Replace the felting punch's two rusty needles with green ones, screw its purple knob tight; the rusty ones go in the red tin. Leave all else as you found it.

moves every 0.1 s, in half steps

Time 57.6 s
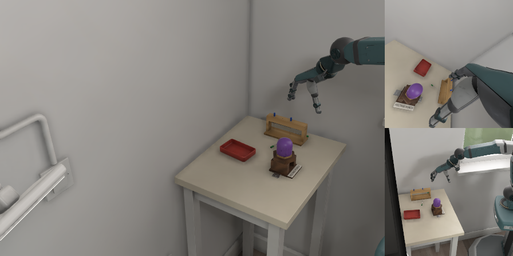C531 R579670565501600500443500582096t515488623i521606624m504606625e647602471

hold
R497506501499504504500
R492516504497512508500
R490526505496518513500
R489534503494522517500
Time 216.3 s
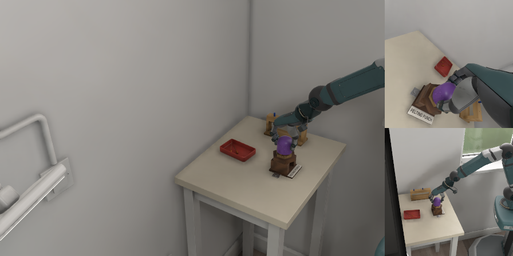C531 R565705560503600504430499572043t515517624i521575625m504576625e635606484

R503500503486532516500
R503500503486532518500
R506500502486532518500
R506502502487532519500
R504502501489530520500
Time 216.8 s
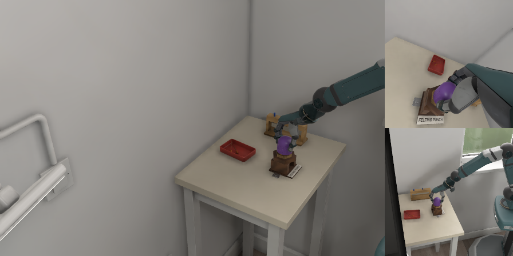C531 R565705561485599493455500589043t516517624i521575625m504576625e636605483

R504500501494518513500
R502500501
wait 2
Rt500508499i500495499m500497499
R498500499501496496500t499500500i500499500m500499500
R499500497508484490500t500498500i500502500m500502500
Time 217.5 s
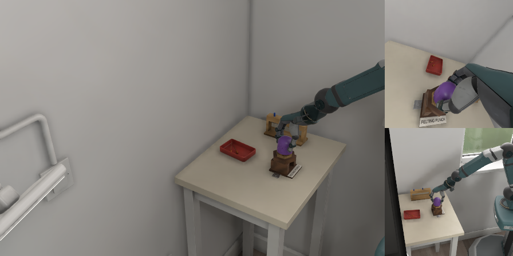C531 R565705561482598492458500591044t516517624i521575625m504576625e637605483

R497500497514470484500t500496500i500504500m500504500
R491500495521448469500t500490500i500511500m500511500
R487500494525428456500t499489500i500513500m500511500
R487500494518416445500t499493500i500508500m500508500
R487498494506410437500t499498500m501503500
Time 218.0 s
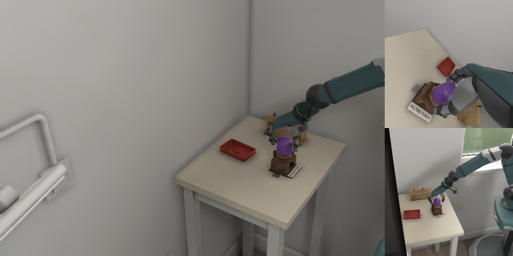C531 R565705560515598508419508557067t516506625i521588625m504587625e633606485

R485498493494406435500i500499500
R487500494487404437500
R492500491481402443500
R497498491480400453500
R503498491484400465500
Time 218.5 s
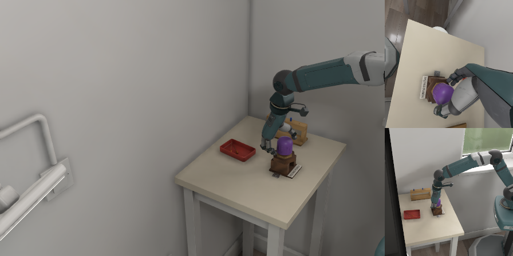C531 R564704559548582531422556473067t515506625i521588625m504588625e620615496

R508498490488400479500
R512500489493402489500
R513500492497404495500
R516500495500406500500
R515500499500406500500t500504500i500495500m500495500
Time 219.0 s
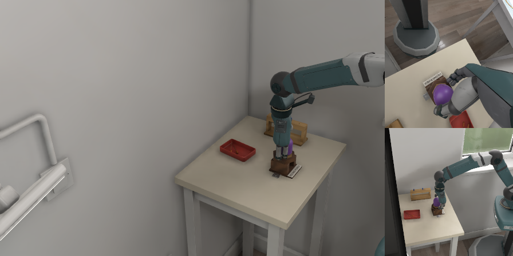C531 R565704558514580559480560423067t515506625i521588625m504588625e621614493

R516500501500408500500
R513500504500412500500t500504500i500495500m500495500
R511498506500426500500t500499500i500495500m500495500
R509500505500442500500i500495500m500495500
R506500502500460500500i500495500m500495500
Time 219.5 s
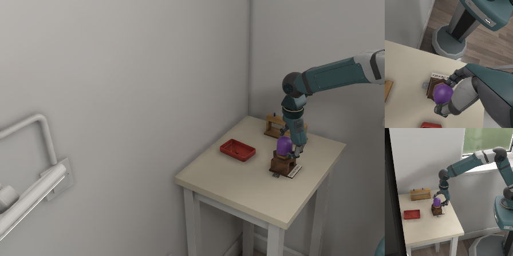C531 R567704559471579553537561430057t515508625i521580625m505580625e626611491

R504500501500476500500i500495500m500495500
Ri500495500m500495500
R500500500500500500500i500495500m500495500
R498500499500512500500i500495500m500495500
R496500499500524500500i500495500m499500500
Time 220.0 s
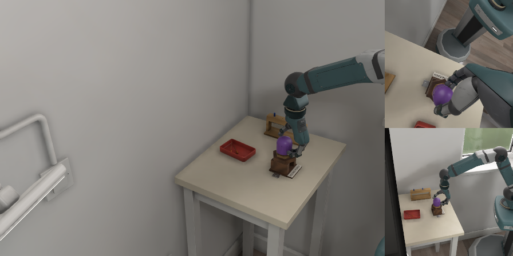C531 R567704558468580551542561433052t515507625i521573625m505574626e626610490

R492502497500542500500i500495500
R491502497500560500500t500504500i500498500m500499500
R487500496500580500500t500508500i500497499m500497499
R482500498500596500500
R480502502500602500500t501508500i499496499m500495499
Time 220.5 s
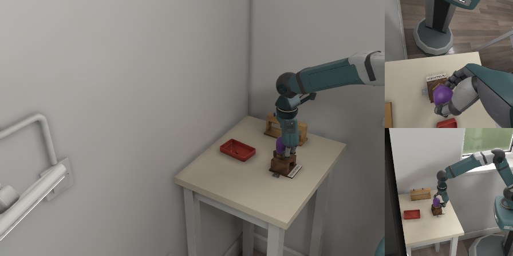C531 R566703558503580560495560420049t515508625i522571625m504574625e622613492

R484502505500606500500
R484502510500608500500
R485502512500610500500
R488502517500612500500
R494502519502614501500
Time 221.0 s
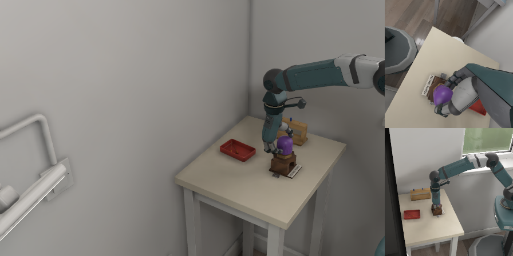C531 R563703559553580529430560461049t515508625i521570625m504574626e615619499

R498502520502616501500
R503502522500618500500
R508504521500618500500
R512504521500618500500
R516504516500618500500
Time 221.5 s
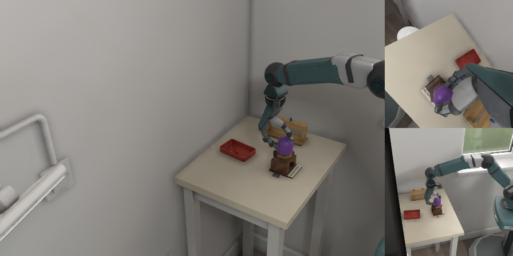C531 R562703562550580467433560544049t515509625i521571625m504574626e615622505

R521504513500618500500
R522504509500616500500
R524504504498616499500
R523504499498614499500
R523504495498612499500
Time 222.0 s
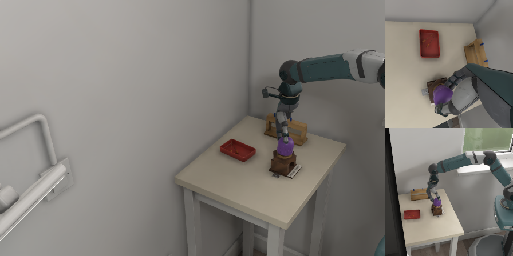C531 R565703564494580441507560580049t515509625i521571625m504574626e622618504

R520504490498612499500
R520504485498610499500
R516504482498608499500
R511504480498606499500
R507504479498602499500
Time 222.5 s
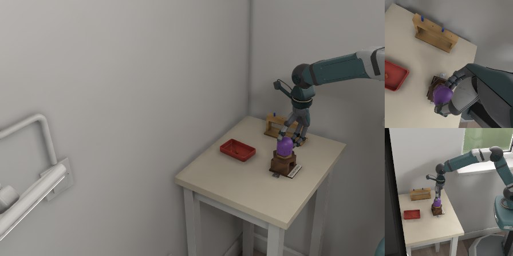C531 R568703562446580474571560536049t516509625i521571625m504574626e627612496

R502506480498602499500
R501506479498600499500
R496504480498598499500
R495504484500584500500
R493504489500564500500
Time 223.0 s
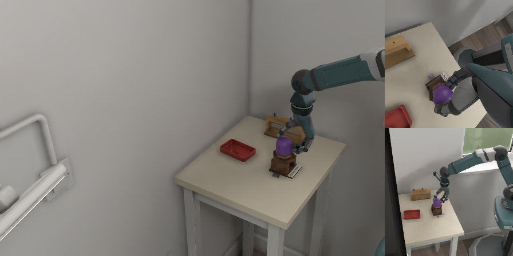C531 R568704560445579526572561467048t516509625i521571625m504574626e628610491

R494504494500544500500
R495504496500526500500
R496504499500512500500
hold
hold
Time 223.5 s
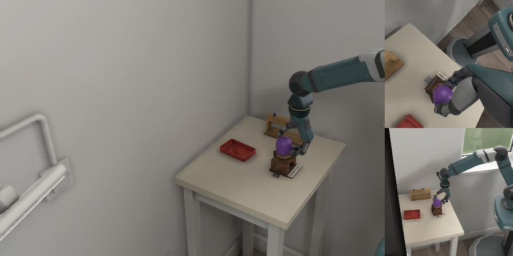C531 R568704559452579538562561451048t516509625i521571625m504573626e628610491

R500500500500500500500
hold
hold
hold
R497502501500496500500t499506500m500497500
R497504501500492500500t500502500i500499500m500499500
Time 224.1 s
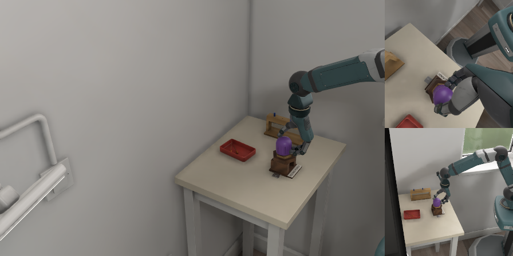C531 R568704559452580537563561451048t516509625i521570625m504573626e628610491

R499504504500480500500t500499500i500501500m500501500
R500504506500464500500t500497500i500503500m500503500
R501504511500440500500t499495500i500505500m500505500
R502502513500416500500t499494500i500514500m500511500
R501500515500406500500t499497500i500514500
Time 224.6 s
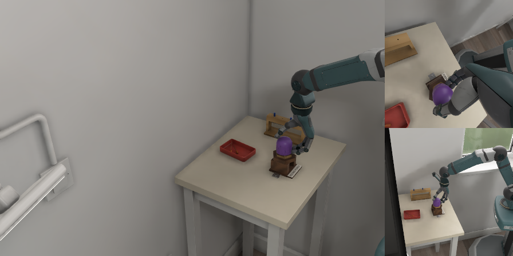C531 R568704560441580513578560483059t516504625i521577625m504578626e628610492

R499500516500404500500t499502500i500512500
R495500515500402500500t499506500i500503500
R493500515500400500500i500498500
R489500513502400501500
R488500511502398501500
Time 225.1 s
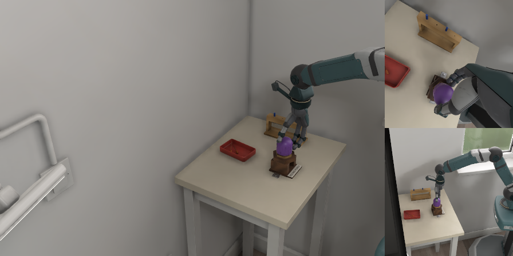C531 R567704562454580461561560552062t515508625i521586625m504585626e626614499

R487500508500396500500
R485500506500394500500
R482500503500392500500
R482500498502390501500
R483500494500390500500
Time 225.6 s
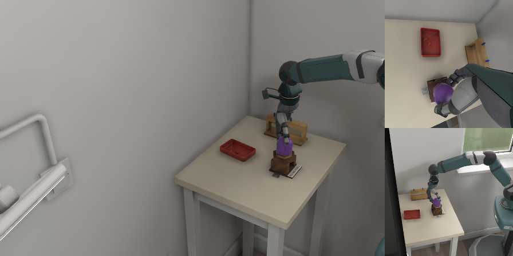C531 R565704563508580441489560579062t515508625i521585625m504585626e620620505

R484500491500388500500
R487500487500388500500
R490500484500386500500
R493500483500388500500
R495500484500388500500
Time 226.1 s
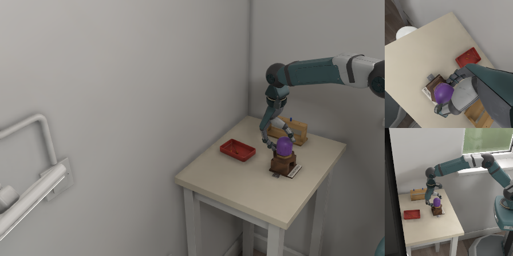C531 R563704561555580477426560531062t515508625i521585625m504585626e615622504

R499500483500386500500
R504500482500388500500
R508498484500390500500
R509500484500390500500
R513500487500392500500
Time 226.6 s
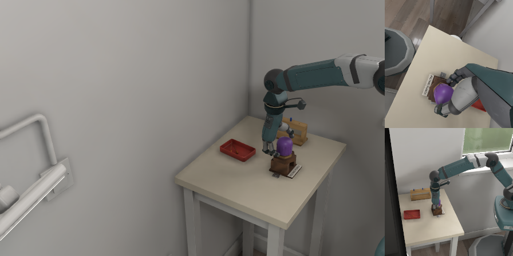C531 R564704559547580537436560452062t515508625i521585625m504585626e616618498

R515500492500394500500
R516500495501396498500
R516500497501398498500t500503500i500495500m500495500
R515500499501400498500t500499500
R514500502500402500500i500495500m500495500
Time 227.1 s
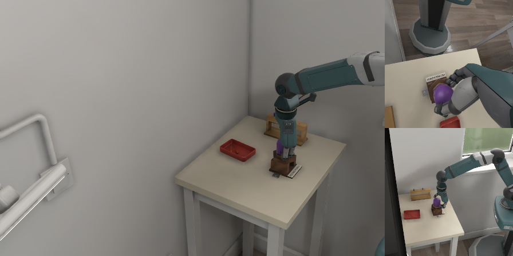C531 R566704558496579561504561421058t516508625i521582625m504582626e623612492

R513500504501418498500i500495500m500494500
R511500504499436497500t500499500i500495500m500494500
R505500504500456500500i500495500m500494500
R503500503500474500500i500495500m500494500
Ri500495500m500499500
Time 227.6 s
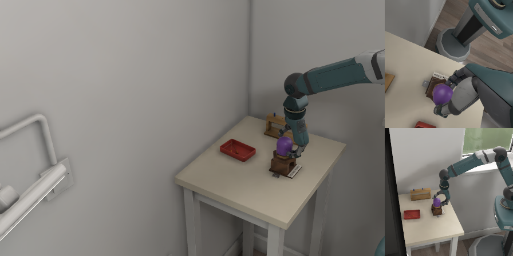C531 R567704558466580550544561434053t516507625i521575626m504574626e626610491

R499500502500500500500i500495500
R497500501500512500500t500502500i500499500m501498499
R496500499500524500500t500506500i500497499m501496499
R492500497500542500500t500507500i500496499
R491502497500560500500t500507500
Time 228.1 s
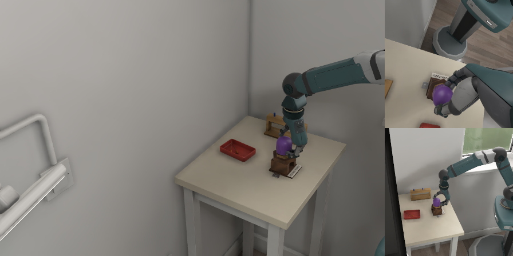C531 R567704558476580555532560427051t515507625i521572625m504574626e625611491

R487502496500580500500m500495499
R484502499500596500500t502506500
R482502503500604500500
R483502507500608500500
R484502510502608501500
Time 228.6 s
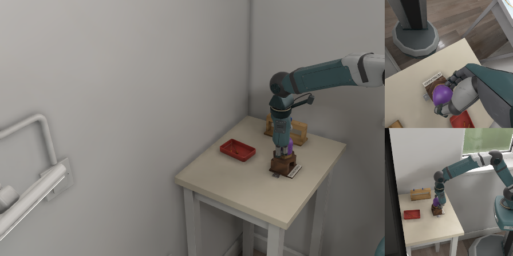C531 R565704558527580554465560428050t515508625i521571625m504574626e619615495

R485502512502610501500
R489502515500614500500
R492502518500616500500
R498502520502616501500
R501502521502616501500t500506500
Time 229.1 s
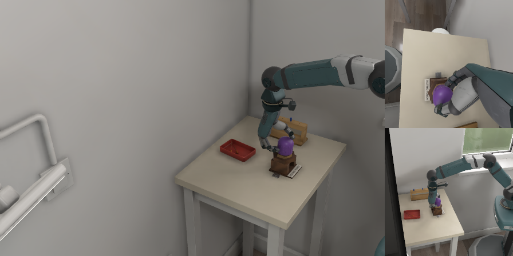C531 R562704560560580504420560494050t515508625i521571625m504574626e614621502

R506504519500618500500
R511504518500620500500
R516504516500618500500
R519504513500618500500
R521504507498618499500
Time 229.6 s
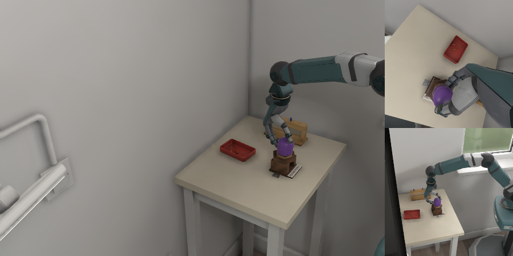C531 R563704563531580449458559568049t514508625i521571625m504574626e618622506

R522504503498616499500
R521504499498614499500
R521502494500614500500
R518504489500612500500
R517504487498610499500
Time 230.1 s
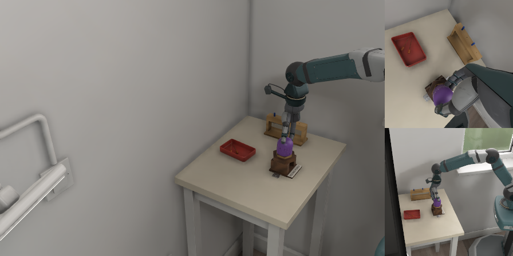C531 R566704563470580448539560570049t515509625i521571625m504574626e624616501

R513504485498608499500
R510504482498606499500
R506504481498604499500
R502504480498602499500
R500504481498602499500
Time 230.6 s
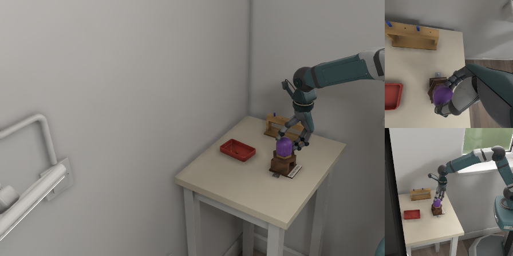C531 R568704561440580495579560507049t515508625i521571625m504574626e628611494

R497504482500598500500
R494504485500584500500
R494504487500566500500
R494502492498546499500
R495502496500528500500
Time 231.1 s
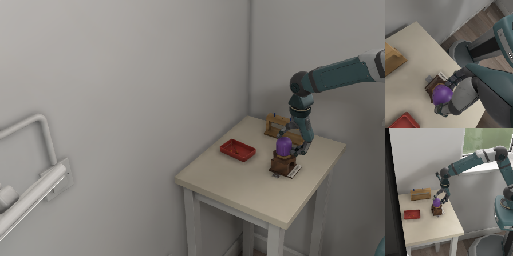C531 R568704559450580535565560455049t515508625i521571625m504573626e628610491

R496502499500512500500
Rt499506499m500496499
hold
hold
R497502501500498500500t499504500m500497499
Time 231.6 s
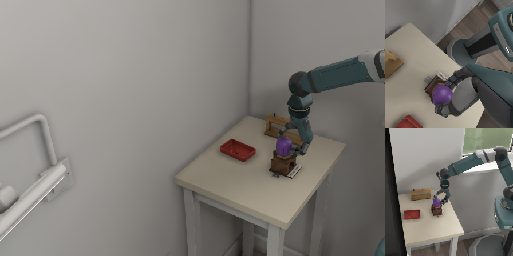C531 R568704559452580537563560451049t515509624i521571625m504574626e627610491

R497502501500494500500t500501500i500499500m500499500
R499502504500482500500t500499500i500501500m500501500
R500502506500464500500t500497500i500503500m500503500
R503502511500438500500t500495500i500505500m500506500
R504502514502416501500t500494500i500513500m500511500
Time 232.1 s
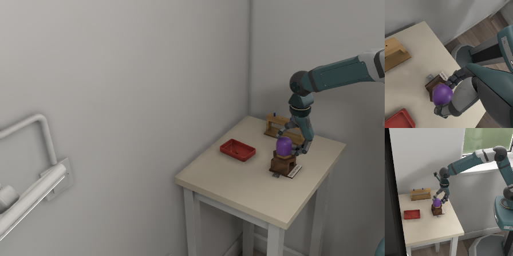C531 R568704560444580523574560470055t515506624i521575625m504576625e628610492

R501502515502406501500t500499500i500514500m500509500
R499500516500404500500t500504501
R495500515500402500500t500506500i500502500
R493500515500400500500i500498500
R490500511500398500500i500497500
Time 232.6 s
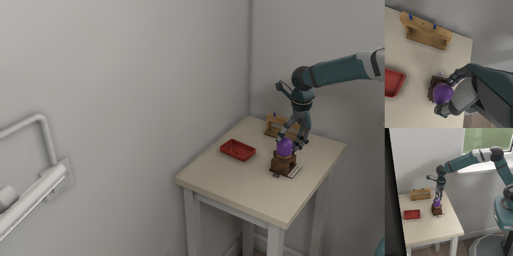C531 R567705562448580470570560539063t515508624i521587625m504585625e627613497

R488500511500398500500
R487500508502396501500
R485500506502394501500
R483500501500392500500
R482500498500390500500
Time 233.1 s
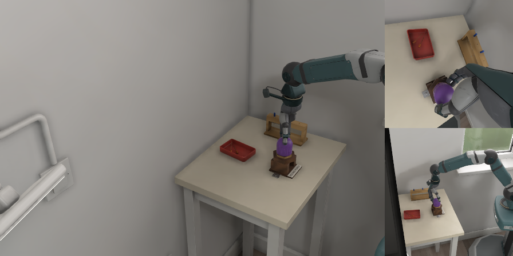C531 R565705563496580440506560580061t515509624i521585625m504585625e621619504

R482500496500390500500
R484500491500388500500
R487500487500388500500
R488500486500388500500
R492500485500386500500
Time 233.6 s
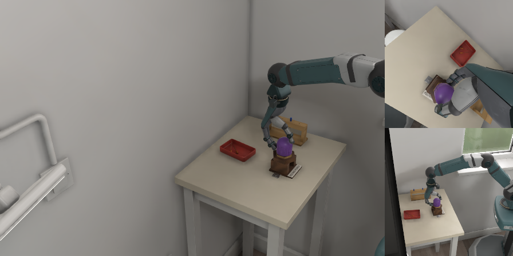C531 R563705561549580466434560545061t515509624i521585625m504585625e616622505

R496500482500386500500
R500500481500388500500
R504500482500390500500
R508500484500390500500
R511500485500390500500
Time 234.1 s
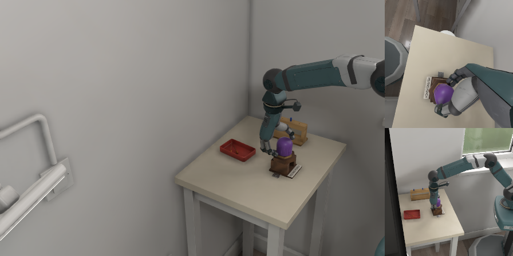C531 R563705559554580526428560466062t515509624i521585625m504585625e615619499

R513498487500392500500
R513498492500394500500
R515500494500396500500
R516500497500398500500i500495500m500495500
R517500499501398498500
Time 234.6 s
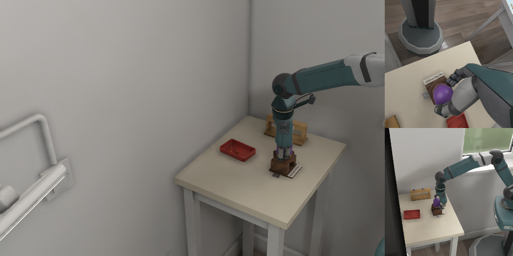C531 R565705558508580560488561421061t515508624i521584625m504584625e621613493

R516500503501402498500i500495500m500495500
R513500504501418498500i500495500m500495500
R509502505500436500500i500495500m500495500
R505500504500456500500i500495500m500495500
R503500503498474499500i500495500m500495500
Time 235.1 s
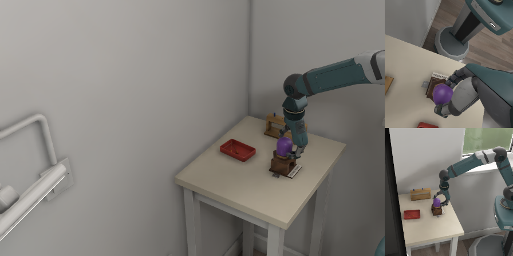C531 R567705559468579552541561432053t515508624i521576625m504576626e626610491

Ri500495500m500495500
R499500502500500500500i500495500m500499500
R497500501500512500500t500506500i500499499m500499499
R496502499500524500500t500510500i500497499m500498499
R492502497500542500500
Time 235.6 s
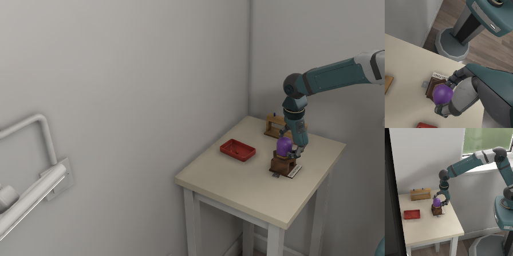C531 R567705558471580553539560430050t515509624i521573625m504575625e625611491

R491500497500560500500i500496500m500496499
R486502498500580500500t502508500
R484502499500596500500
R483502501500604500500
R484504505500608500500
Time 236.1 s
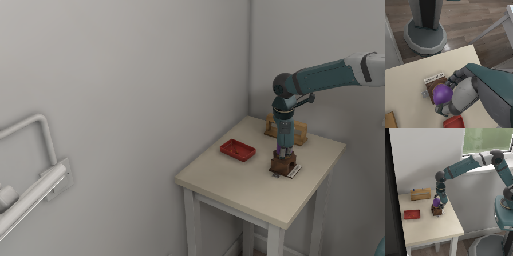C531 R565704558515580558481560423049t514510624i522573625m504575625e620614494

R484504510500610500500
R485502512500610500500
R491502516500612500500
R494502519502614501500
R498504520502616501500t503507500
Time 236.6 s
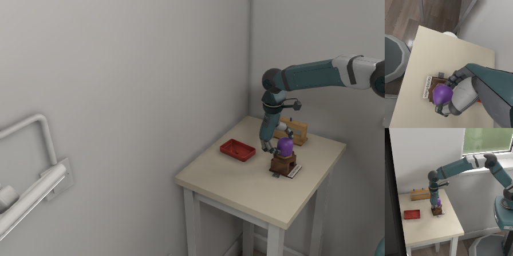C531 R563704559558580517424560477049t514510624i522573625m504575625e615620501

R502504520500618500500
R506504519500618500500
R511504518500618500500
R514504515500618500500
R517504512500620500500
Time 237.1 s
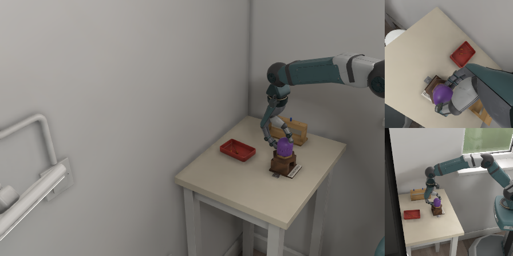C531 R563704562542580457444560557049t515510624i522573625m504575625e616622506

R521504507500618500500
R520504502500616500500
R521504499498614499500
R521504494498614499500
R518504491500612500500
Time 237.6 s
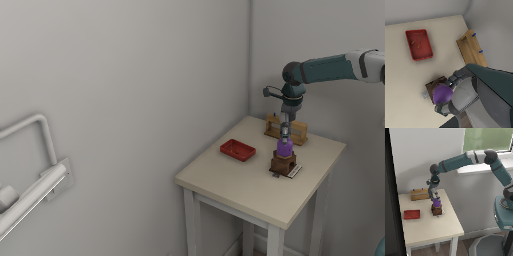C531 R566704563482580443524560576049t516510624i522573625m504575625e623617503

R517504487500610500500
R513504485498608499500
R510504482498606499500
R506504481498604499500
R502504482498602499500
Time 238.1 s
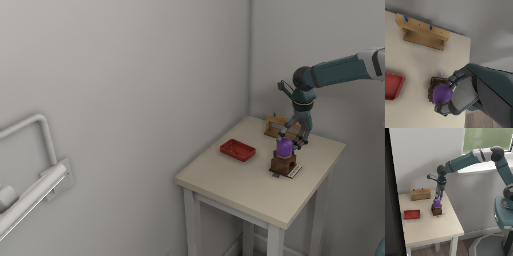C531 R568705562442580484577560522049t516510624i522573625m504575625e628612495

R500504481498602499500
R497504482500598500500
R494504485500584500500
R493504489498566499500
R494504494498544499500
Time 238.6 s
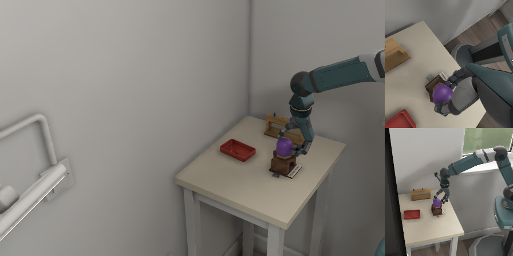C531 R568705559448580531569561459048t516510624i522573625m504574625e628610491

R495504496500528500500
R496504499500514500500
hold
hold
R500500500
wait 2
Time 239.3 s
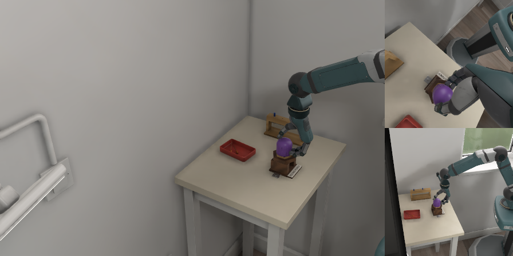C531 R568705559452580537563560451048t517510625i522573625m504574625e627610491

Rt499507499i499496499m500498500
Rt499506499i499497499
R499502502500498500500t500502500i500499500m500499500
R499504502500496500500t500499500i500501500m500500499
R499504504500484500500t500497500i501503500m500503499
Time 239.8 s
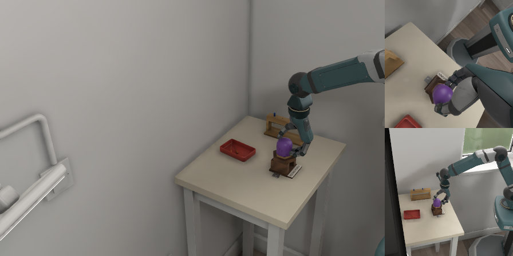C531 R568705559452580536564560453049t516509624i521574625m504574625e627610491

R500504506500470500500t500495500i500505500m500505500
R503502509500446500500t500494500i500512500m500510501
R504500514500422500500t499495500i500512500
R501500515500408500500t499501500i500507500
R499500515500404500500t499504500i500501500
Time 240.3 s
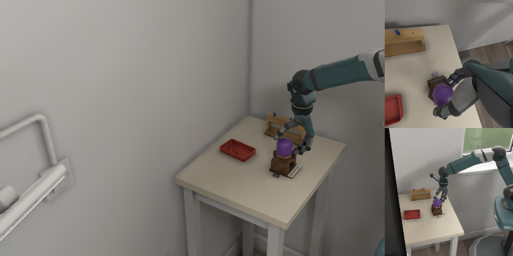C531 R568705561440580500580560500066t516505624i522587625m504584625e628611494

R496498513502404501500
R495500515502404501500t500505500i500496500m500496500
R491500514500402500500t500506500i500495500m500495500
R488500511500402500500t500506500i500495500m500495500
R489500509500412500500t499500500i500495500m500495500
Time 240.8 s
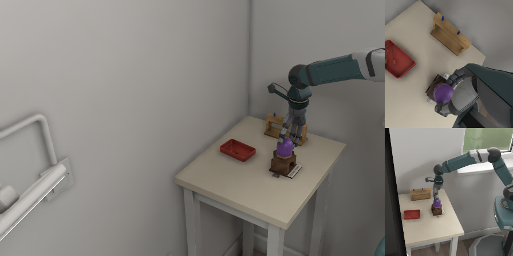C531 R566705563463580453549560563055t516510624i522581625m504579626e625615500

R492500506500428500500t499499500i500495500m500495500
R494500504502450501500i500495500m501499500
R496500501502470501500i500495500
R496500499500486500500t500502500i500499500m501499499
Rt500507500i499497499m500497499
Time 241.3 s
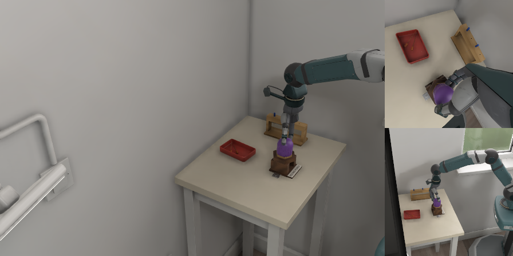C531 R566705563480580443526560576054t515508624i522577626m504578625e623617503

R501500498500508500500t501508500i499496499m500496499
R503500497500520500500
R508502496500536500500
R508502494500552500500t500506500m500495500
R511500493500570500500m500496500
